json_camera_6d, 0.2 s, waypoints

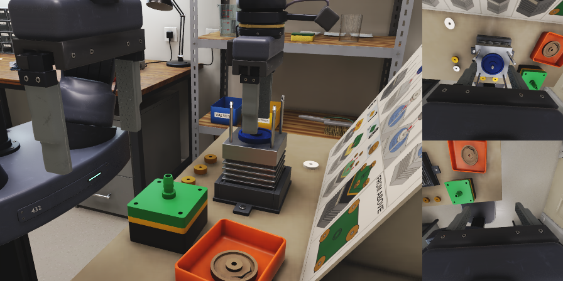R -105 -4 347, 0 93 37, -36 34 -87, 96. L 69 -35 560, 0 93 36, -36 34 -87, 66. Camera 301, 0 -93 -37
{"right": {"position": [-0.105, -0.004, 0.347], "rotation": [0.932, 0.138, -0.335, -0.363, 0.345, -0.866], "gripper": 0.096}, "left": {"position": [0.069, -0.035, 0.560], "rotation": [0.932, 0.131, -0.338, -0.362, 0.340, -0.868], "gripper": 0.066}}

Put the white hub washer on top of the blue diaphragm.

{"right": {"position": [-0.105, -0.004, 0.347], "rotation": [0.932, 0.138, -0.335, -0.363, 0.344, -0.866], "gripper": 0.096}, "left": {"position": [0.069, -0.064, 0.548], "rotation": [0.932, 0.132, -0.337, -0.362, 0.340, -0.868], "gripper": 0.066}}
